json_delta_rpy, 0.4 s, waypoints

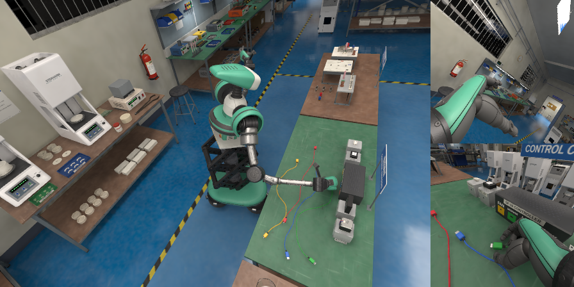R 422 -544 16, 13 54 -83, 97 -24 0, 18, tips 15 23 124, 15 70 125, 6 43 74, -10 40 66, -21 39 60. L 382 528 465, 70 71 -7, 64 -66 -39, 96, tips 15 12 123, 21 -106 124, 4 -106 125, -13 -107 122, -28 -104 102. Base. Camera -225 -1179 1170, 7 73 -68, 95 -25 -18

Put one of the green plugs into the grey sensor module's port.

{"right": {"position": {"x": 1.0, "y": 1.0, "z": -1.3}, "grip": 0.18, "thumb": {"thumb_x": 0.0, "thumb_y": 0.2, "thumb_z": 0.0}, "index": {"index_x": -0.2, "index_y": 0.3, "index_z": -0.3}, "middle": {"middle_x": -0.1, "middle_y": 0.7, "middle_z": 0.1}, "ring": {"ring_x": -0.2, "ring_y": 0.2, "ring_z": -0.6}, "little": {"little_x": -0.1, "little_y": 0.2, "little_z": 0.3}}, "left": {"position": {"x": 0.0, "y": 0.1, "z": -0.1}}, "base": {"forward": -0.1, "left": -0.1, "turn_left": 0.0}}
